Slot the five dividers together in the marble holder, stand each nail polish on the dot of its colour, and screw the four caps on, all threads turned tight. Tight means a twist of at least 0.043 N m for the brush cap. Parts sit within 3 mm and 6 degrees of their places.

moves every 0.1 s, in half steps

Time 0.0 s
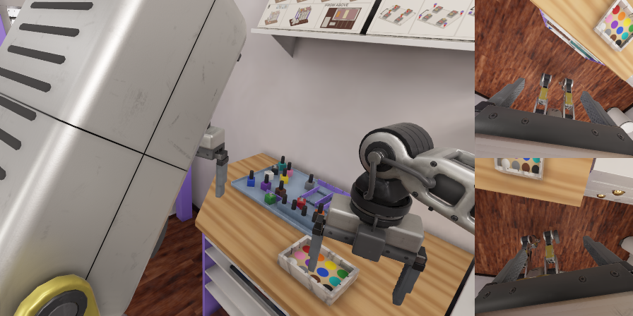C525 R547583326500600500589500455110e583540264 L481573374500600500590500455110e409530373

hold
B500500502
B500500507
B500500514
B500500521
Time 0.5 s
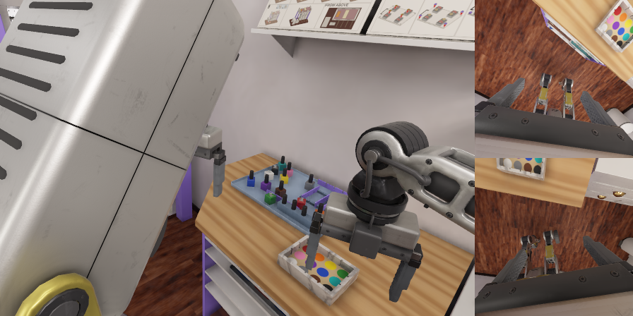C525 R546583327500600500590500457110e583540267 L479573374500600500590500457110e407530372

B500500528
B500500535
R498500501 L498500501 B500500542
B500500548
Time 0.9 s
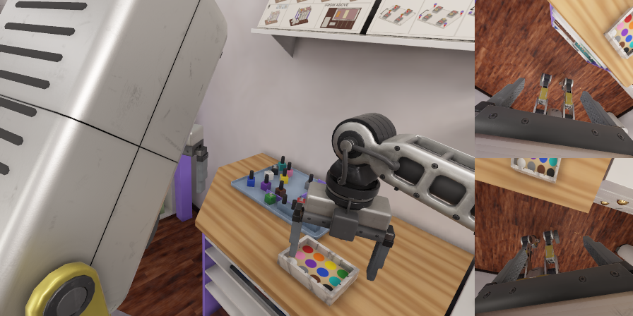C525 R540583336500600500594500466110e583540279 L469573376500600500594500467110e398530366

B500500553
L499500498 B500500558
B500500563
B500500568
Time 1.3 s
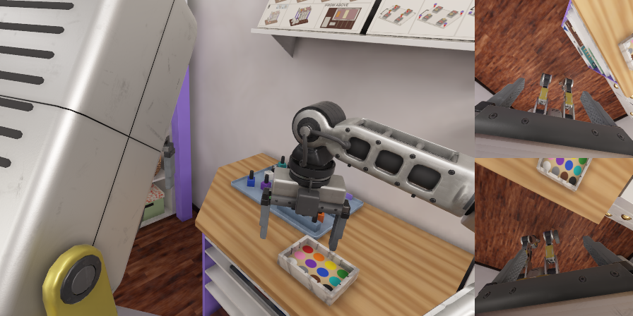C525 R528583349500600500599500483110e581540301 L451573375500600500599500483110e383530354

R498500501 B500500573
B500500576
B500500579
B500500581
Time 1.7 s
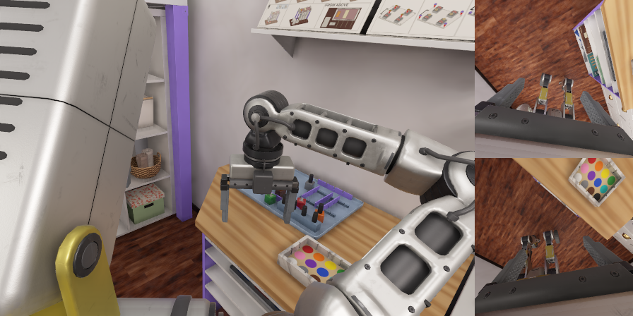C525 R510583363500600500600500505110e572540327 L429573371500600500600500506110e367530335

B500500583
B500500584
B500500585
B500500586
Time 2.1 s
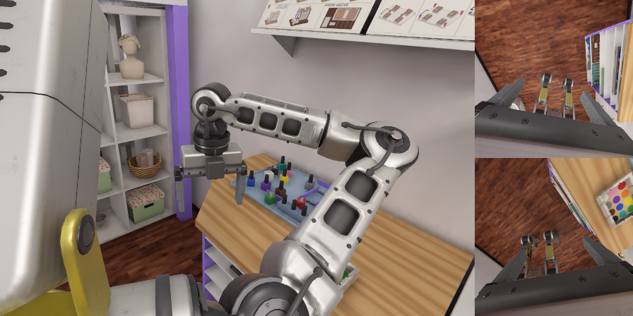C525 R486583372500600500595500530110e555540354 L406573360500600500595500531110e355530310

L499500498 B500500585
B500500583
L500500500 B500500582
B500500580
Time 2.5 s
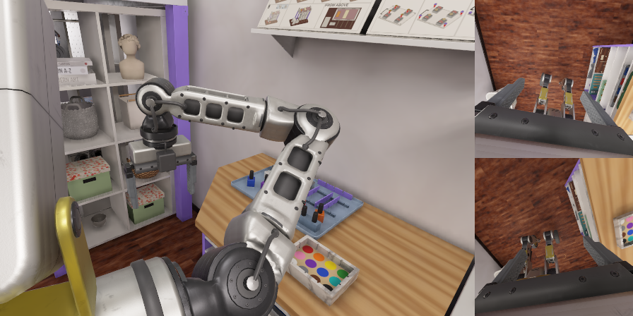C525 R461583376500600500585500553110e532540375 L386573344500600500584500554110e350530282

B500500577
B500500573
B500500569
B500500564
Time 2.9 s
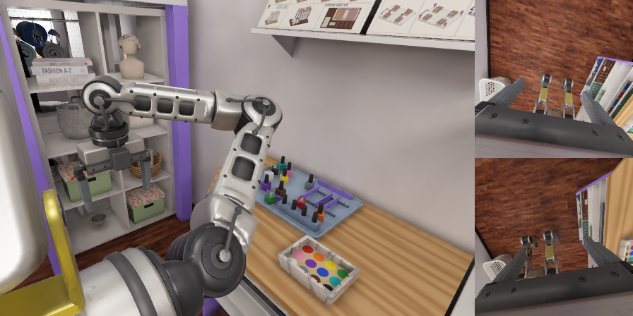C525 R439583374500600500571500571110e508540388 L373573326500600500571500571110e351530258

B500500560
B500500555
B500500549
R501500502 B500500542
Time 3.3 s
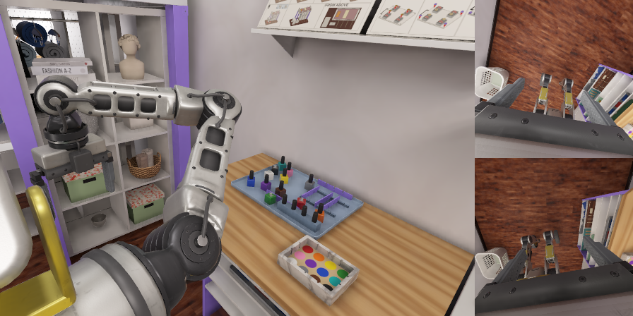C525 R423583369500600500558500581110e489540395 L365574311500600500558500582110e355530240

L501500502 B500500536
B500500530
B500500523
B500500516
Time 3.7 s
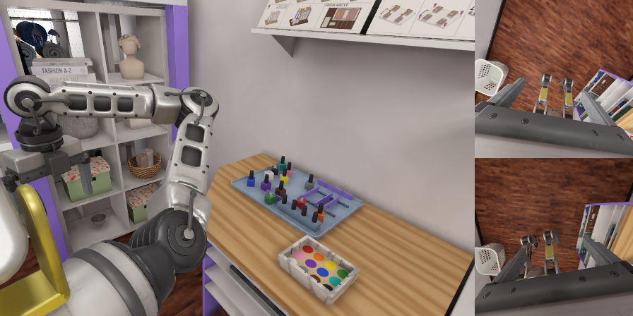C525 R414583365500600500550500586110e478540397 L362574302500600500550500587110e359530231

R503500500 L500500503 B500500509
B501500502
B504500496
L500500500 B509500492
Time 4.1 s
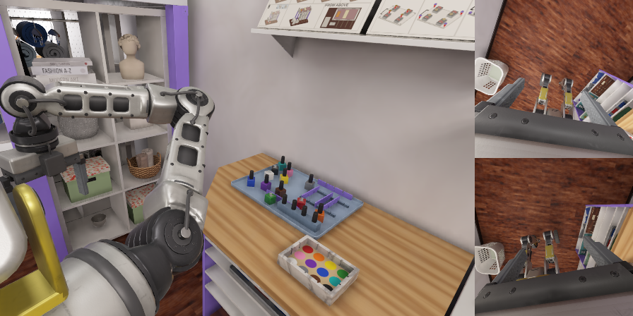C525 R413583365500600500549500587110e476540398 L362573301500600500549500587110e359530230

B514500488
B519500484
B524499479
B529499475
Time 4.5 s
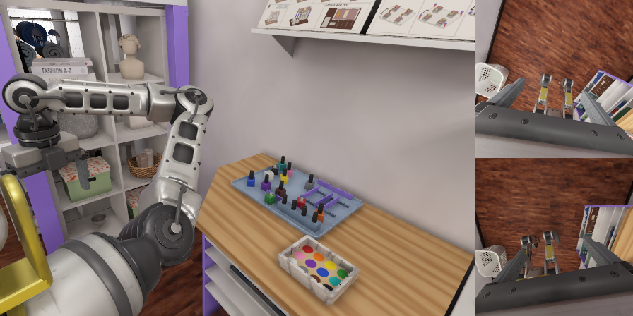C525 R411583371500600500553500585110e475540401 L356573310500600500553500585110e350530239

B533499471
B538499467
B542499463
L500500503 B546499460
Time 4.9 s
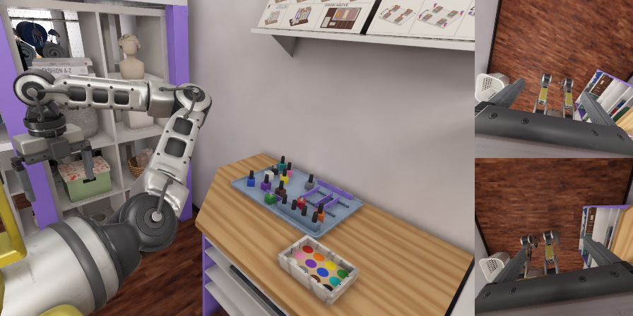C525 R407583384500600500561500579110e474540407 L347573328500600500561500579110e334530258

R501500502 B550498457
R501500502 B554497453
B557497450
B560497447
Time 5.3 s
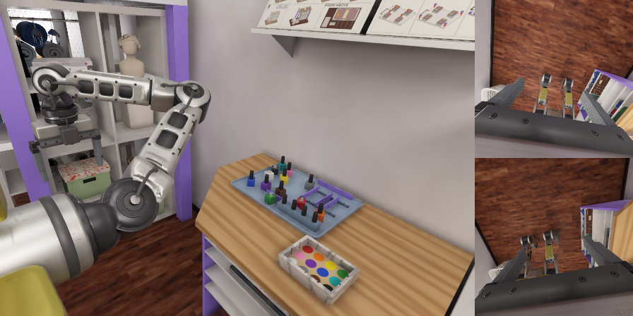C525 R403583403500600500572500570110e473541416 L336573356500600500571500570110e313530288

B563497445
B566497443
B568496441
B570496438
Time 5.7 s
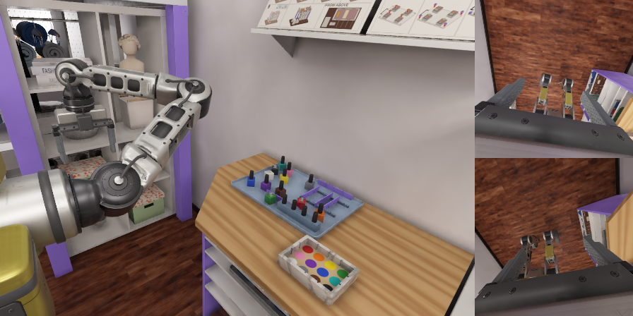C525 R402583426500600500583500556110e474541428 L328573391500600500582500557110e295530329

B572496437
L501500502 B574496436
B575495435
B575495434
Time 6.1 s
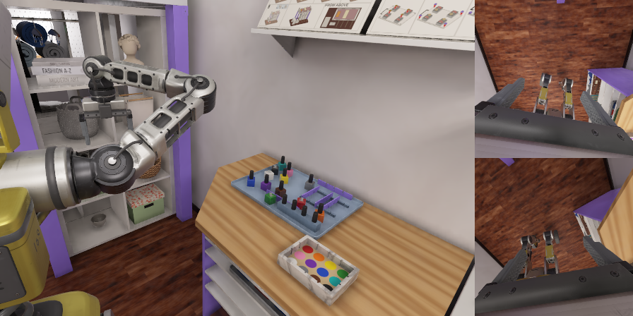C525 R406583452500600500592500540110e477541440 L327573433500600500592500540110e282530378

B575495434
R502500499 B575496434
B575496434
B575496434
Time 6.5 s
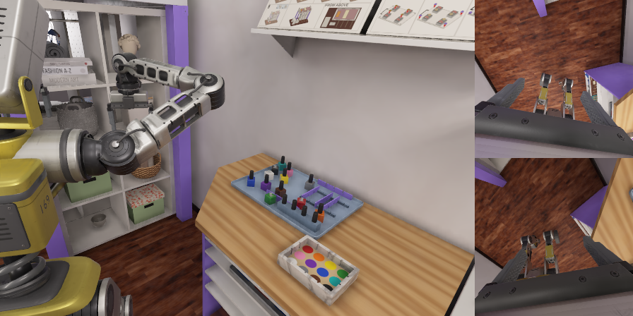C525 R416583478500600500598500521110e482541452 L334573474500600500598500521110e279530429

B574495435
B573495437
B571496438
B569497440
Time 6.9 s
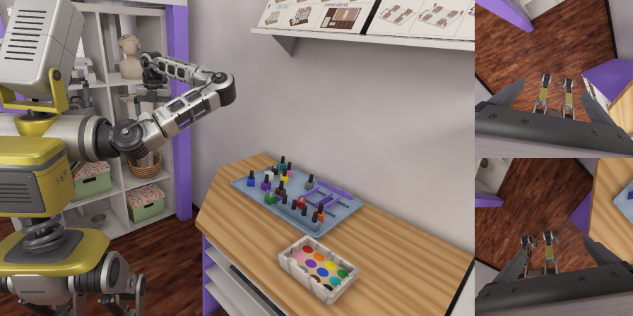C525 R430583500500600500600500502110e490541463 L349573513500600500600500502110e286530479

B566497442
B564497444
B562497446
R500500500 B559497448
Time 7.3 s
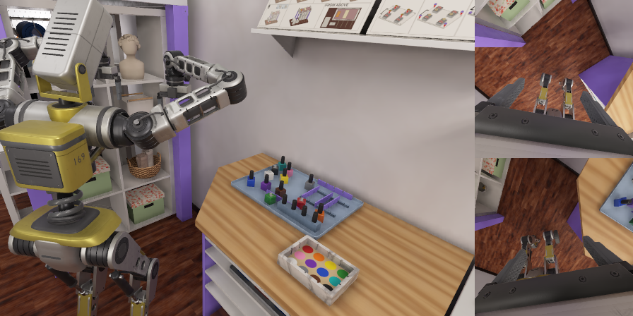C525 R445583518500600500599500485110e498541470 L368573544500600500599500485110e300530521

B555497452
B551498455
B548498458
L499500498 B544498462
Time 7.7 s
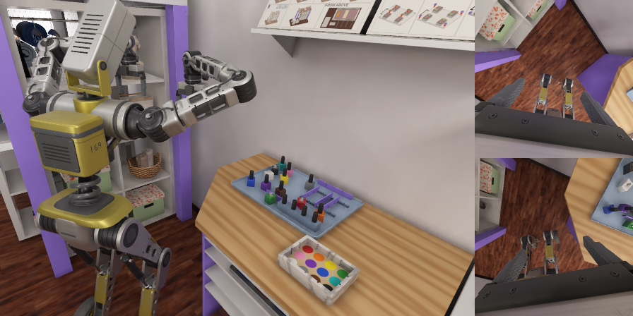C525 R460583530500600500596500471110e506541476 L387573566500600500596500472110e316530553

B540499466
B535499469
B530499473
B525500477
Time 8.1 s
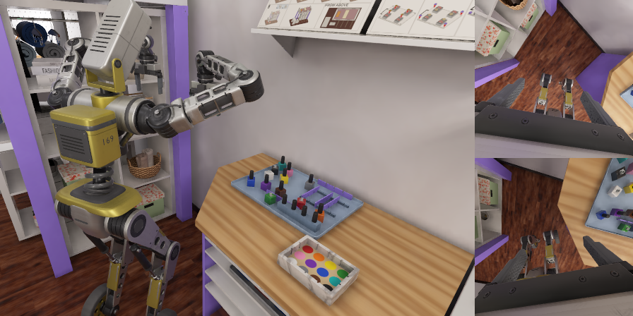C525 R471583537500600500593500462110e511541479 L401574580500600500593500463110e330530573

R500500500 B521500482
L497500500 B516500486
R498500501 B511500490
B506500494
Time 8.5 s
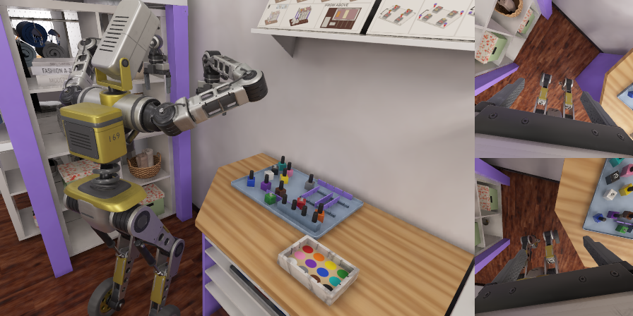C525 R476583540500600500591500458110e514541480 L408574586500600500591500459110e337530583

hold
hold
hold
hold
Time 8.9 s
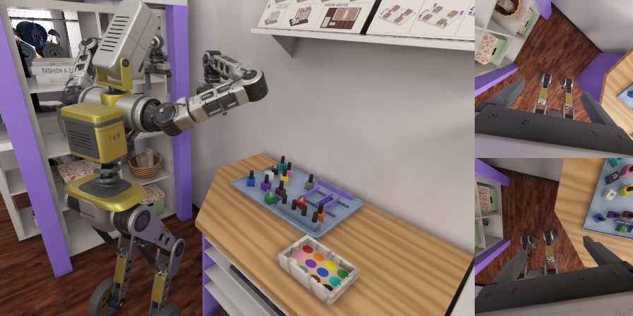C525 R476583540500600500591500458110e514541480 L409573586500600500591500458110e338530583

hold
B500500497
B500500486
B500500469
R502500499 B500500453
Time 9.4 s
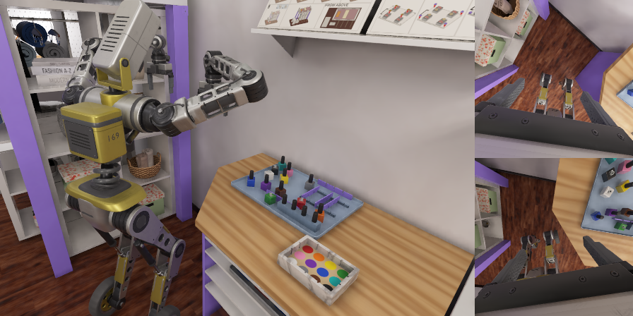C525 R478583537500600500589500454110e514540475 L413574585500600500589500454110e342530585

L503500498 B500500441
R500500497 B500500434
B500500431
R502500499 B500500434
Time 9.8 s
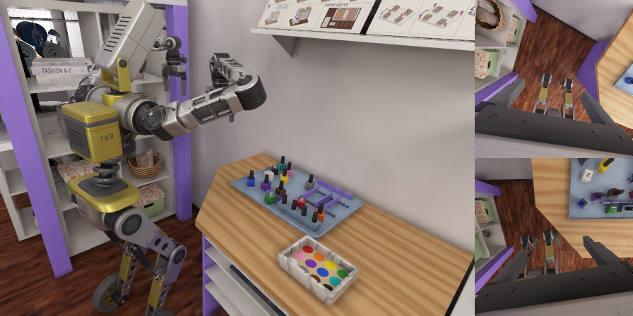C525 R486583519500600500578500438110e509541451 L432574579500600500579500438110e362530593

B500500442
B500500454
R498500501 B500500469
B501500486
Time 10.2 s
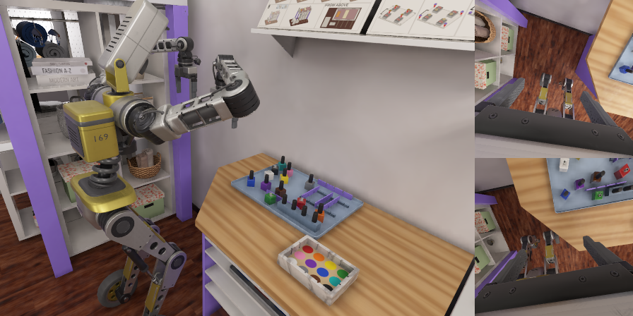C525 R490583504500600500569500427110e503541435 L444573572500600500569500428110e377530596

R498500504 L498500504 B508500498
B522500502
L502502503 B538500501
B549500500
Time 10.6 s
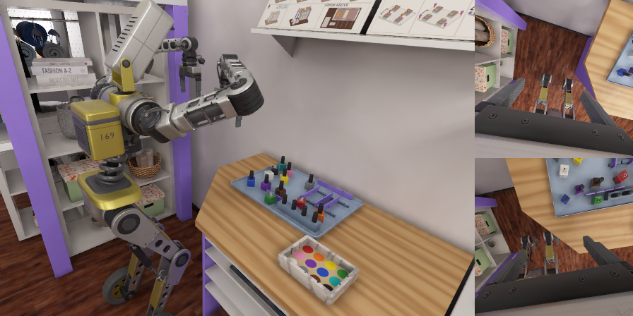C525 R496583510500600500569500427110e509541441 L450573578500600500569500428110e383530602

B552500500
B547500500
B536500500
B519500500
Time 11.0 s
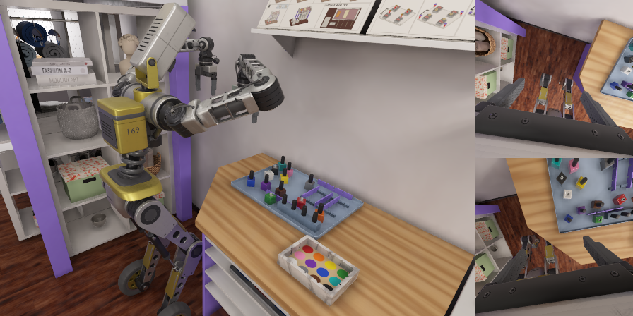C525 R511583525500600500569500427110e524541454 L465574592500600500569500428110e398530616

hold
hold
hold
hold
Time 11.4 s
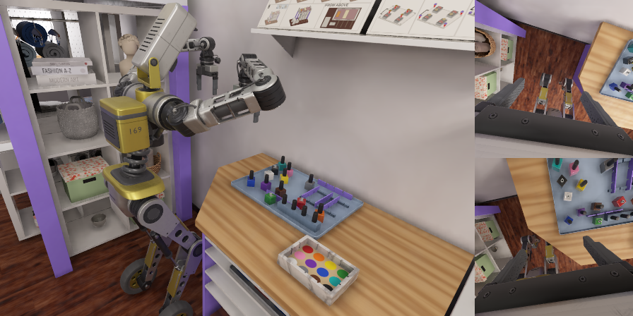C525 R511583525500600500569500427110e524541455 L466573592500600500569500428110e399530616

hold
hold
hold
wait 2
R503502500501502502500
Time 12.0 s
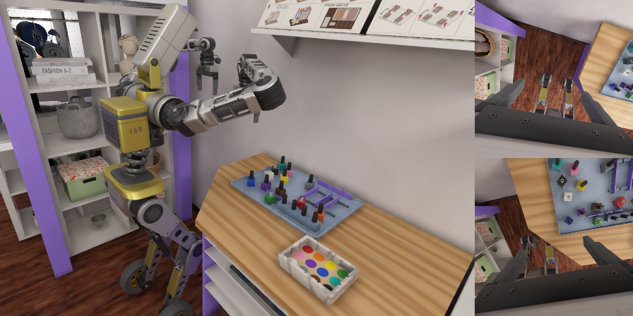C525 R512583525500600500569500427110e524541455 L466573593500600500569500428110e399530616

R510506500502510503500
R519514498504520505500e509528488
R526522495508528507500e511544482
R538528491509536508500e510552473
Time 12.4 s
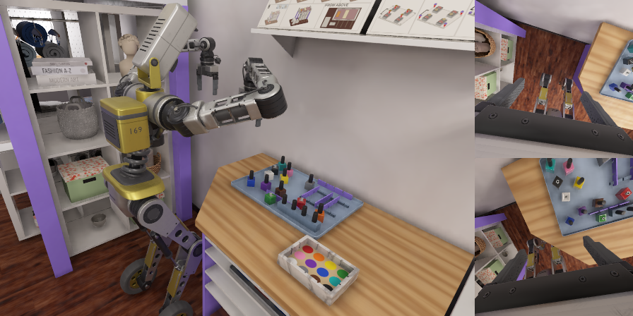C525 R516587524496600505556506417110e526546453 L466574593500600500569500428110e399530616

R548534484507546510500e507556465
R557542475506556511500e502562459
R563550464504564512500e494564452
R567556450502570509500e484562442
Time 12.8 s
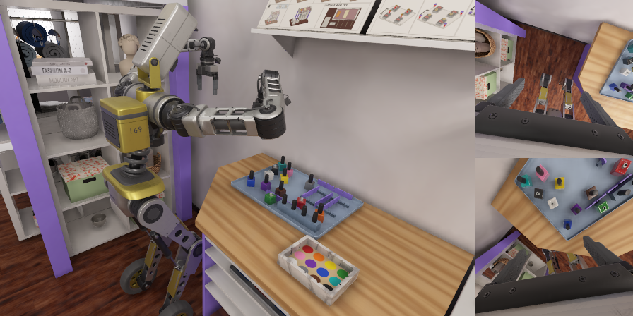C525 R529596518491599511515512402110e526559444 L466573593500600500569500428110e399530616

R568556434498574507500e477554442
R567556423494574505500e470546435
R563554411490572503500e465532439
R555546407487568500500e461520444
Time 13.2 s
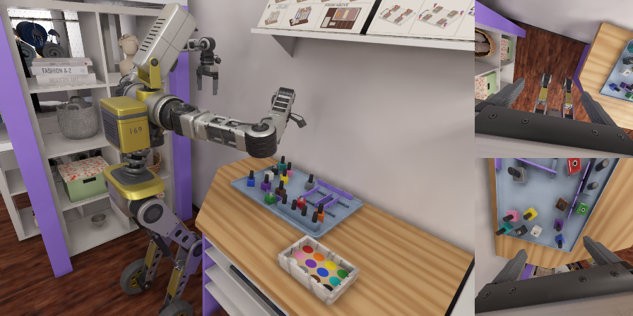C525 R542608500494599510461507408110e519569431 L466573593500600500569500428110e399530616

R548538407488562497500
R537530413486554495500
R528522424488544497500
R519514441489534496500e478494477 Le498500501
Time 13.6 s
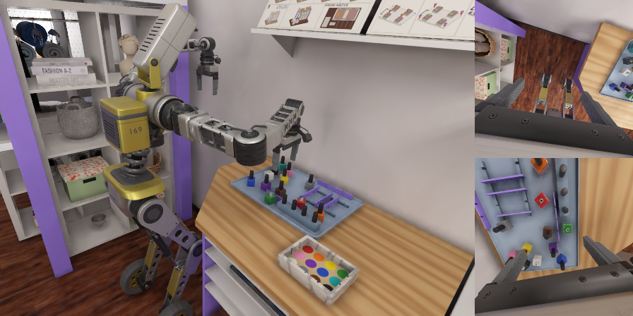C525 R550614483499600503430501429110e512571422 L466573593500600500569500428110e399530616

R511506462492520496500
R504502482496508498500
R502500496
hold
hold
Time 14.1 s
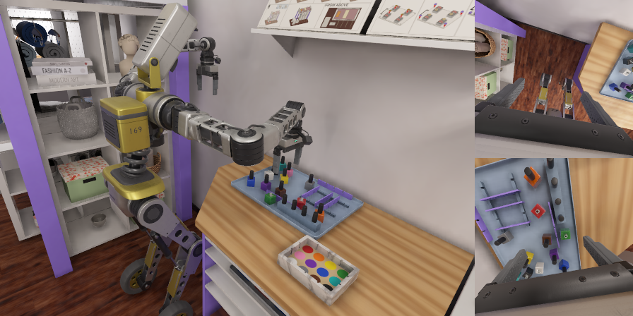C525 R551615479500600500425500434110e510570420 L466573593500600500569500428110e399530616

R500502500500500500460
R500512500500500500460
R500526500500500500460
R499546498498500501460
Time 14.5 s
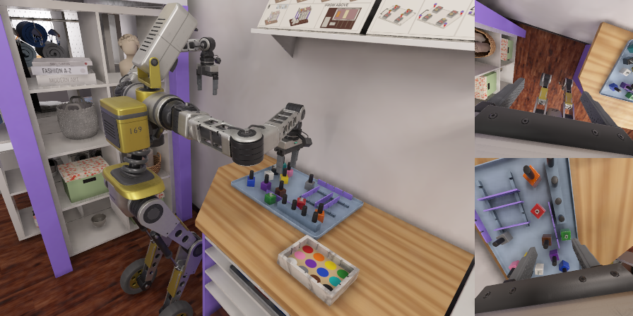C525 R551617479500600500425500434069e509570420 L466573593500600500569500428110e399530616

R500560500500500500460
R500556500500500500474
R499540498
R500520500
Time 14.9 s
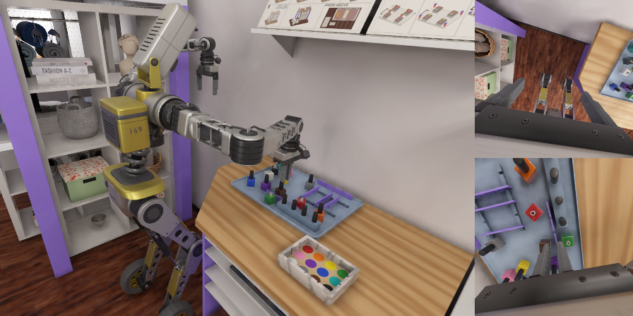C525 R551628479500600500425500434014e509570420 L466573593500600500569500428110e399530616

hold
hold
hold
R499536498
R499570496500502500500
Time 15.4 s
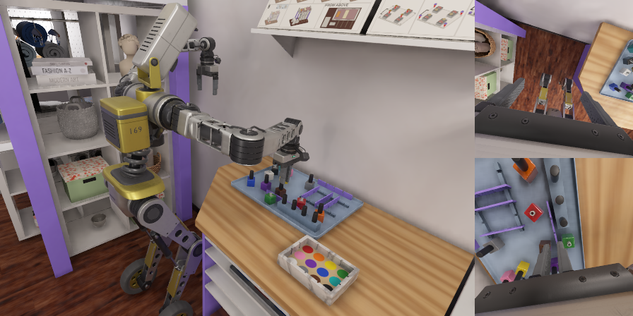C525 R550632479500600500425500434014e509570420 L466573593500600500569500428110e399530616

R499580496
R500572500
R500556500
R500538500
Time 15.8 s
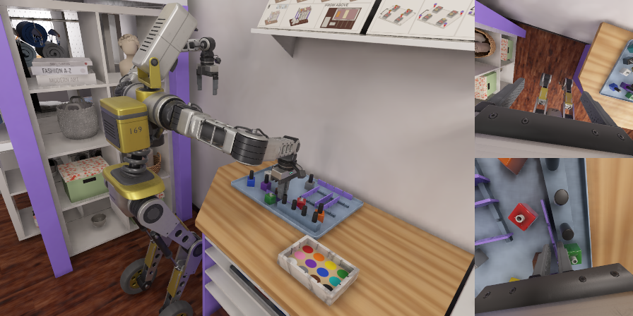C525 R550647478500600499425499434014e511571422 L466573593500600500569500428110e399530616

R500518500502500499500
hold
hold
R500500500500500500486
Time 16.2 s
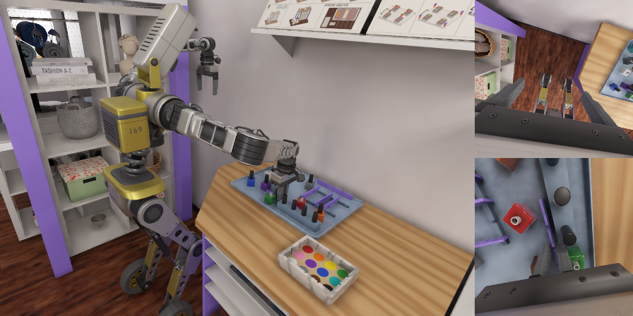C525 R550650478500600500425500434014e511571422 L466573593500600500569500428110e399530616

hold
hold
hold
R500498500
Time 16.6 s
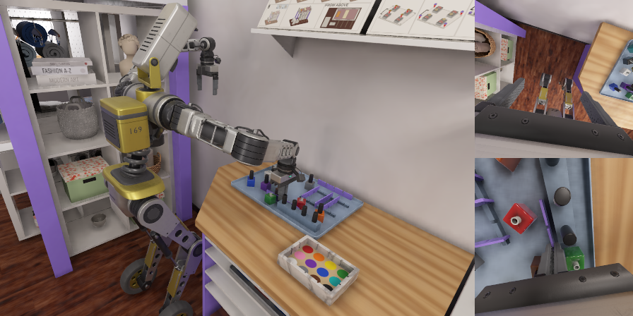C525 R550650478500600500425500434003e511571422 L466573593500600500569500428110e399530616

R500486500
R500470500
R501448494
R502432486
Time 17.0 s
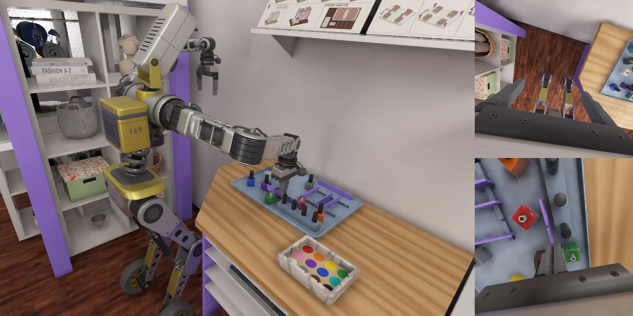C525 R551641477500600500425500434003e510570421 L466573593500600500569500428110e399530616

R505422469
R506422448
R508438427
R510460410e452494466
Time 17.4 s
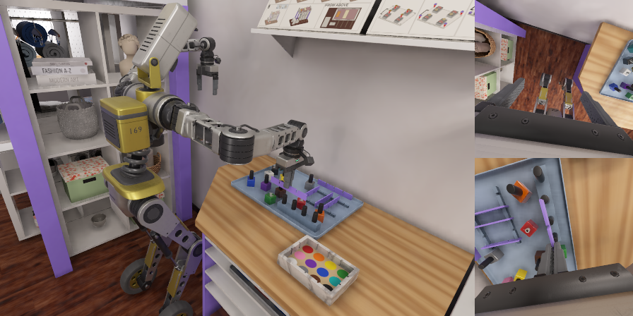C525 R552627465500600500425500434003e502567415 L466573593500600500569500428110e399530616

R512482402
R514496398
R514506398
R512512399
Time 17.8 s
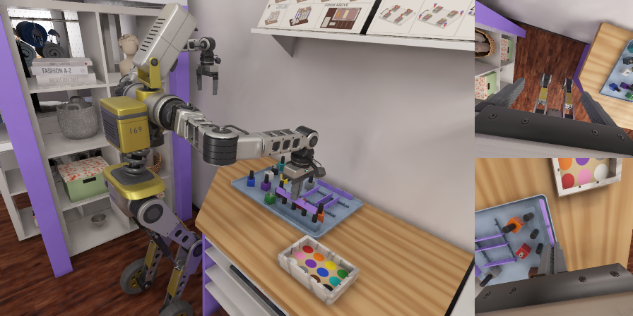C525 R554626443500600501425500434003e492566409 L466573593500600500569500428110e399530616

R511516397
R513516396e477502489
R514514398e481508492
R512516399
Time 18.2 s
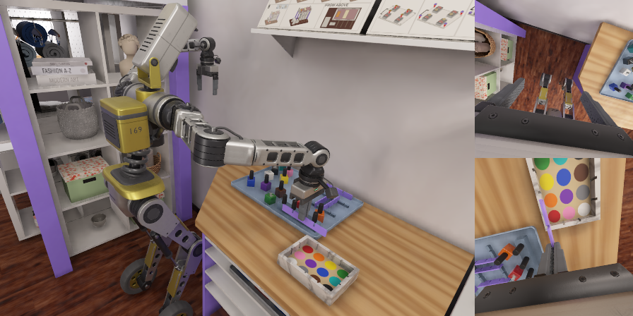C525 R556630421500600501425500434003e487565406 L466574593500600500569500428110e399530617

R512518399
R513520400
R512522406500502500500
R510524416
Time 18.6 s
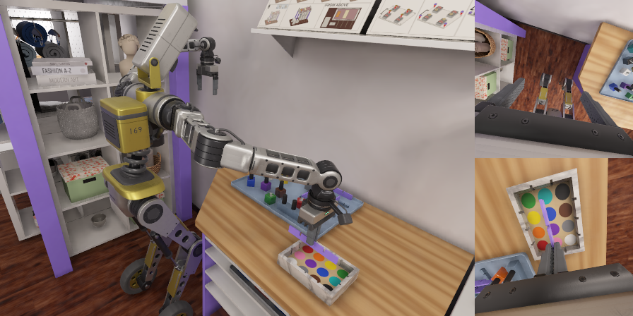C525 R559634400499600501424500435003e488566407 L466573593500600500569500428110e399530616

R508526437
R506524461497500500500
R502514483
R501504494
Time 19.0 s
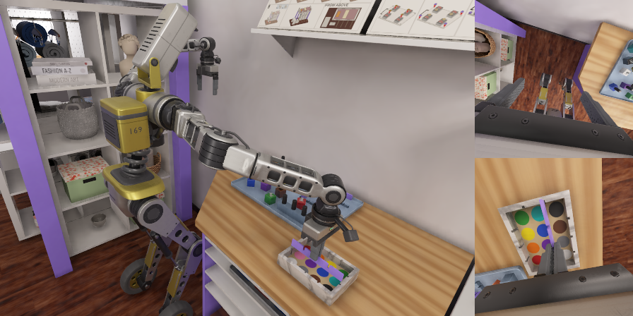C525 R559638393500600500424500435003e491568408 L466573593500600500569500428110e399530616

hold
R500500500
hold
R501506502498500497500
R500510500494500495500
